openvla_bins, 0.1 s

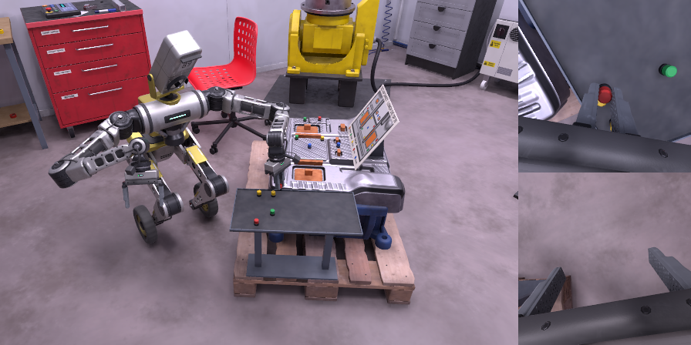R -413 112 1408, 4 99 14, -100 5 -7, 110. L 85 52 1601, 11 87 48, -65 43 -63, 17. Base. Camera 1505, -1 -82 -57

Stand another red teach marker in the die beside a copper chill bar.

128 128 128 128 128 128 255 138 119 140 128 124 125 0 128 128 128
